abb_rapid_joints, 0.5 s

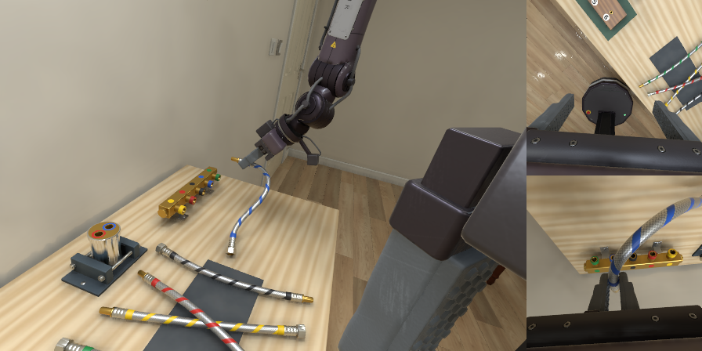R joints -32 122 -54 114 21 -33 -32, 287 -611 135, 45 -45 -77, 71 70 1, 13. L joints 134 -8 -140 86 -35 46 -172, 512 -27 321, 0 0 -100, 0 -100 0, 110. Torso joints 856. Camera 573 -71 413, -48 -75 -45, -87 46 16
T_ROB_R: MoveAbsJ [-32.0,121.5,-54.1,114.2,20.7,-33.1,-32.2], vmax, fine, tool0;
T_ROB_R: g_MoveTo 12.9;
T_ROB_L: MoveAbsJ [133.6,-8.0,-139.7,85.9,-35.0,46.4,-172.2], vmax, fine, tool0;
T_ROB_L: g_MoveTo 110.0;
Set_torso [856.0];

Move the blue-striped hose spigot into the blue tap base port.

T_ROB_R: MoveAbsJ [-20.7,124.6,-56.4,120.0,15.1,-31.8,-8.1], vmax, fine, tool0;
T_ROB_R: g_MoveTo 0.0;
